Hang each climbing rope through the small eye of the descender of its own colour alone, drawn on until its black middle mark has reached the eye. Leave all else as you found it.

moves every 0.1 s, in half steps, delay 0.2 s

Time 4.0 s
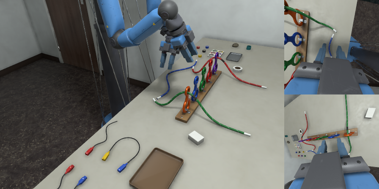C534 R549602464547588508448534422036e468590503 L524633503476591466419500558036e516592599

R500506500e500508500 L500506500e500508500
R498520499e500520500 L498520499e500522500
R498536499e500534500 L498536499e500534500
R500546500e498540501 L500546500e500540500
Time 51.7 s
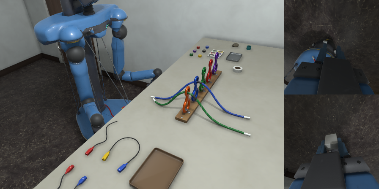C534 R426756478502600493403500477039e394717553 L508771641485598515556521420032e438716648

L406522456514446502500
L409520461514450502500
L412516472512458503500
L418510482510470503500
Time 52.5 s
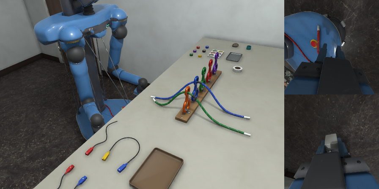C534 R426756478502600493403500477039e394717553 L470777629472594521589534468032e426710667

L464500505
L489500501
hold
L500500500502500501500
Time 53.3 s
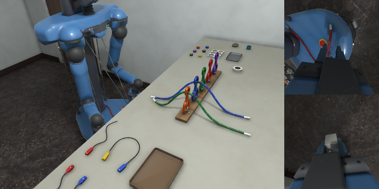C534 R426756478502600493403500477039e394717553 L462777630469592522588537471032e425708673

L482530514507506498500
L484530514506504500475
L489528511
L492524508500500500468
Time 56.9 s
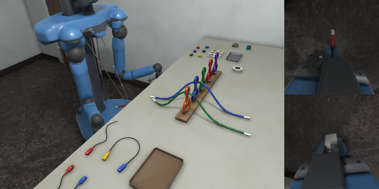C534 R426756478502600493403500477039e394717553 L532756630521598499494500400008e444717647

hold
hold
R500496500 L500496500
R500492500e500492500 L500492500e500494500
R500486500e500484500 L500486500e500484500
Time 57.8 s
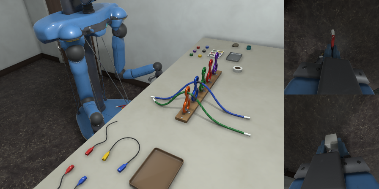C534 R426752478502600493403500477039e394713553 L532752630521598499494500400008e444712647

R500456500e500460500 L500456500e502460499
R500450500e501460498 L500450500e502460499
R500450500e501460498 L500450500e502460499
R500456500e501460498 L500456500e502460499
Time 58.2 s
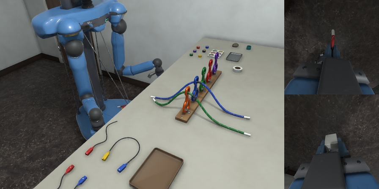C534 R426743478502600493403500477039e394704552 L532743630521598499494500400008e444703647

R500460500e500460500 L500460500e500460500
R500462500e500460500 L500462500e500460500
R500462500e500460500 L500460500e500460500
R500460500e500460500 L500460500e500460500
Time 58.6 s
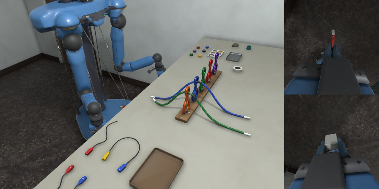C534 R426734478502600493403500477039e394697552 L532734630521598499494500400008e444697646

R500458500e500460500 L500458500e502460501
R500460500e500460500 L500460500e500460500
R500460500e500460500 L500460500e500460500
R500460500e500460500 L500460500e500460500
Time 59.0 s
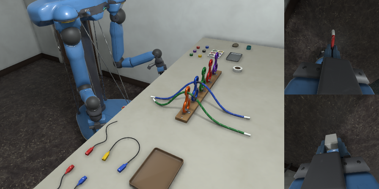C534 R426724478502600493403500477039e394686552 L532724630521598499494500400008e444685646

R500458500e500460500 L500458500e502460501
R500460500e500460500 L500458500e500460500
R500462500e499460502 L500460500e500460500
R499462502e499460502 L500462500e500460500
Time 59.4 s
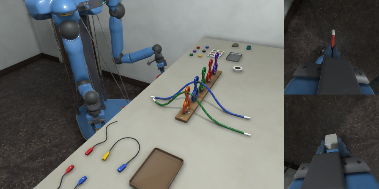C534 R426714478502600493403500477039e394677552 L532715630521598499494500400008e444676646

R498462501e499460502 L500462500e500460500
R500456500e500460500 L499458502e500460500
R500458500e501460498 L499458502e500460500
R500460500e500460500 L500460500e500460500
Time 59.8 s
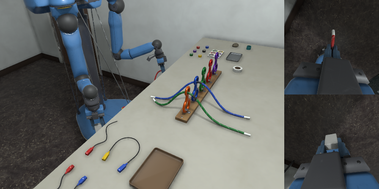C534 R426707478502600493403500477039e394670552 L532707630521598499494500400008e444670646

R500462500e500460500 L500462500e500460500
R500458500e500460500 L500458500e500460500
R500458500e500460500 L500460500e500460500
R500462500e500460500 L500462500e500460500
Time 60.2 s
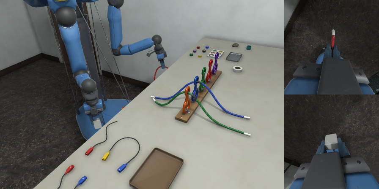C534 R426697478502600493403500477039e394659552 L532697630521598499494500400008e444658646

R500460500e500460500 L500460500e500460500
R500458500e500460500 L500456500e502460501
R500460500e500460500 L500460500e500460500
R500460500e500460500 L500462500e500460500
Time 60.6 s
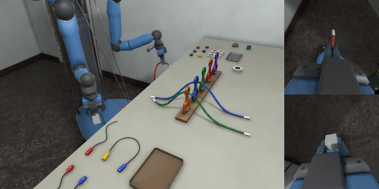C534 R426688478502600493403500477039e394650552 L532688630521598499494500400008e444649646

R500460500e500460500 L500460500e500460500
R500460500e500460500 L500460500e500460500
R500460500e500460500 L500458500e500460500
R500458500e500460500 L498458499e500460500
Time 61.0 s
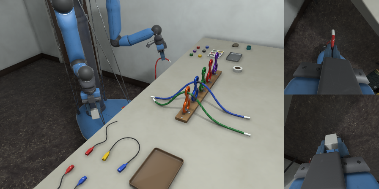C534 R426679478502600493403500477039e394641552 L532679630521598499494500400008e444640646

R500458500e500460500 L500458500e500460500
R498462499e500460500 L500462500e500460500
R498460499e500460500 L500460500e500460500
R500458500e500460500 L500458500e500460500
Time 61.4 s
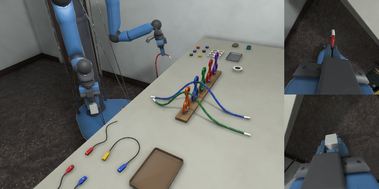C534 R426670478502600493403500477039e394632552 L532670630521598499494500400008e444631646

R500460500e500460500 L500460500e500460500
R500464500e499460502 L500464500e500460500
R499470502e499460504 L500470500e498460499
R500476500e499466504 L500476500e498466499
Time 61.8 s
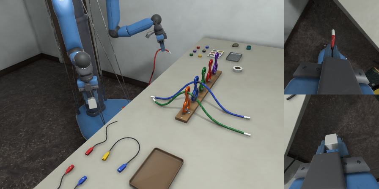C534 R426662478502600493403500477039e394625552 L532662630521598499494500400008e444625646

R500482500e500478500 L498482501e498478499
R500488500e500490500 L498488501e500490500
L500494500
hold
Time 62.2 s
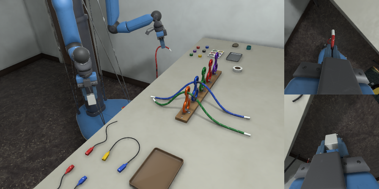C534 R426656478502600493403500477039e394617553 L532656630521598499494500400008e444617647

hold
hold
hold
hold
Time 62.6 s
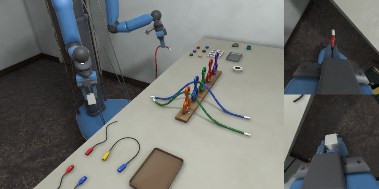C534 R426656478502600493403500477039e394617553 L532656630521598499494500400008e444617647

B501500500
B503500500
B507500500
B512500500
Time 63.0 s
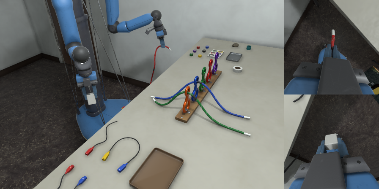C534 R426656478502600493403500477039e394617553 L532656630521598499494500400008e444617646

B518500500
B522500500
R502500499 B526500500
B530500500
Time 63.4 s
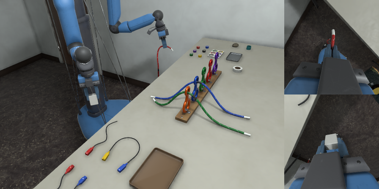C534 R431656474502600493403500477039e401617548 L537656627521598499494500400008e450617642

B534500500
B536501500
B538501500
B540500500
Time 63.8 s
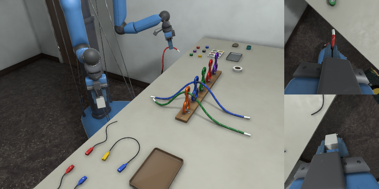C534 R443656466502600493403500477039e413617540 L549656619521598499494500400008e463617634

B542500500
B542500500
B541500500
B540500500
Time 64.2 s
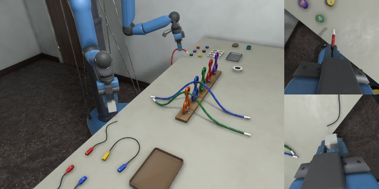C534 R458656456502600493403500477039e429617530 L565656609521598499494500400008e478617624

B538501500
B536501500
B533500500
B530500500
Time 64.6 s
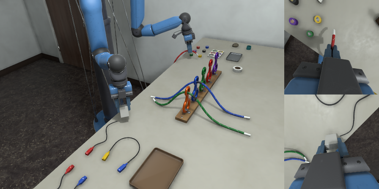C534 R473656447502600493403500477039e443617521 L579656599521598499494500400008e493617615

B527500500
B522500500
B517500500
B513500500
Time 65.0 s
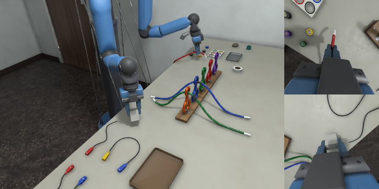C534 R484656439501600493403500477039e453617514 L590656592521598499494500400008e503617608

B508500500
hold
hold
hold
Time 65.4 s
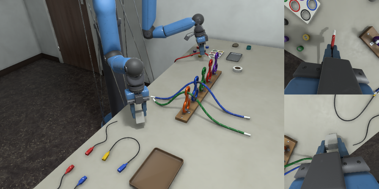C534 R488656437501600493403500477039e456617512 L594656589521598499494500400008e506617606

hold
hold
hold
R537498487491492494500
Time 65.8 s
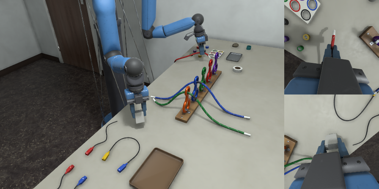C534 R488656437502600493403500477039e456617512 L594656590521598499494500400008e506617606

R571498474481484486500
R585498469475480485500
R592496467473478484500
R596494466473478484500
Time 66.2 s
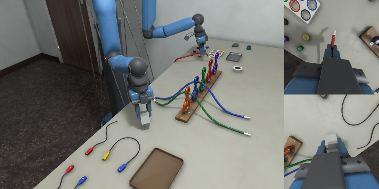C534 R498656433508598484405503469039e457617511 L594656590521598499494500400008e506617606

R596494466473480486500
R594496466471480486500
R590496467469480485500
R586498467470480488500
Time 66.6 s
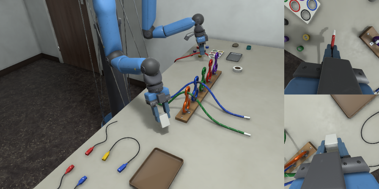C534 R519655426522592467412504453039e460617508 L594656590521598499494500400008e506617606

R577504467474484491500
R566514464483490495500
R558524464
R549530464
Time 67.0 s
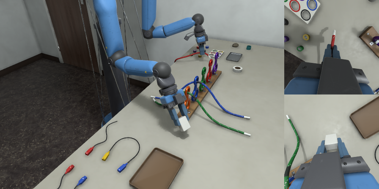C534 R537656418534582453419500442039e465616504 L594656590521598499494500400008e506617606

R542532468
R526528480
R511522491
R502518499
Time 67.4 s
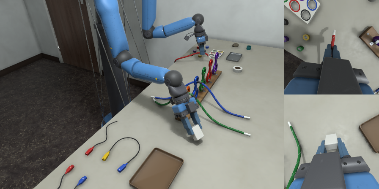C534 R547662411534581452419499441039e471614497 L594656589521598499494500400008e506617606

R497516503
R494514509
R491512510
R491518512
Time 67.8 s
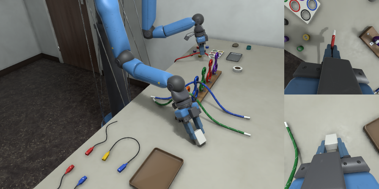C534 R548666411535581452419500441039e473614496 L594656590521598499494500400008e506617606

R488524513
R488530515
R488534515
R488536515
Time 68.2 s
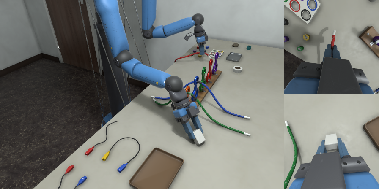C534 R547666412536578450419500441039e471615498 L594656590521598499494500400008e506617606

R488536513512500508523
hold
hold
hold
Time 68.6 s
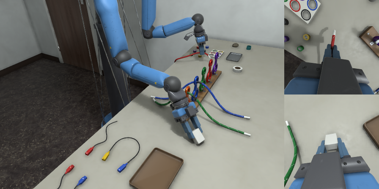C534 R547667413538577448419500441039e469615499 L594656590521598499494500400008e506617606

hold
hold
R498492501
R499468502
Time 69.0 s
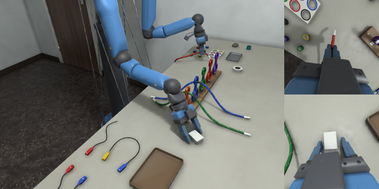C534 R546671414535580452419500441062e470615499 L594656589521598499494500400008e506617606

R499446502
R500440500
R500446500
R501468498
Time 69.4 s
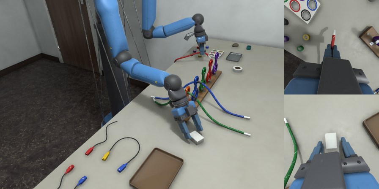C534 R546663414535581452419500441062e470615499 L594656590521598499494500400008e506617606

R500490500
hold
R500500500
hold
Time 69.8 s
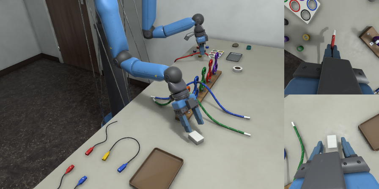C534 R546657414535581453419500441062e470615499 L594656590521598499494500400008e506617606

hold
hold
hold
hold
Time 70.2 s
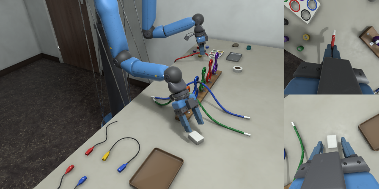C534 R546657414535581453419500441062e470615499 L594656590521598499494500400008e506617606

hold
hold
hold
hold
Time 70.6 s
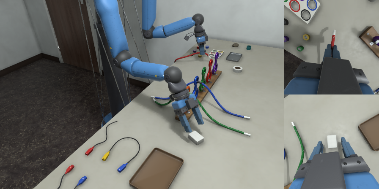C534 R546657414535581453419500441062e470615499 L594656590521598499494500400008e506617606

hold
hold
hold
hold
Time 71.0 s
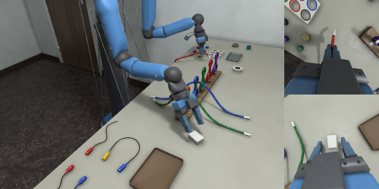C534 R546657414535581453419500441062e470615499 L594656590521598499494500400008e506617606

hold
hold
hold
hold
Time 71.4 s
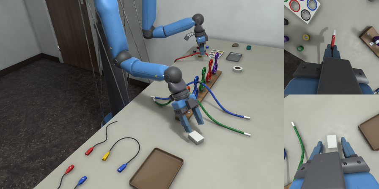C534 R546657414535581453419500441062e470615499 L594656590521598499494500400008e506617606

hold
hold
hold
hold
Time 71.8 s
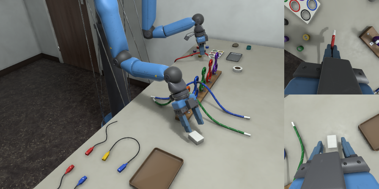C534 R546657414535581453419500441062e470615499 L594656590521598499494500400008e506617606

hold
hold
hold
hold
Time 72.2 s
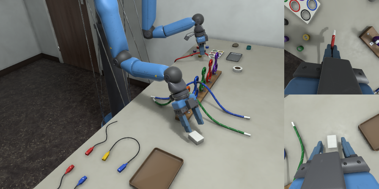C534 R546657414535581453419500441062e470615499 L594656590521598499494500400008e506617606

hold
hold
hold
hold
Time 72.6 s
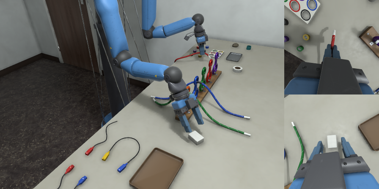C534 R546657414535581453419500441062e470615499 L594656590521598499494500400008e506617606

hold
hold
hold
R507478521502498501497 L487490474494506498500
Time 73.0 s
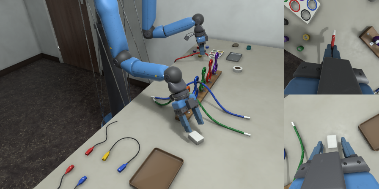C534 R546657414535581453419500441062e470615499 L594656590521598499494500400008e506617606

R513454543506494500494 L474478445489512495500
R519440565510492501500 L465472432485514494500
R525436582514490502500 L464472428483516493500
R530440593516486500497 L464474426482516491500
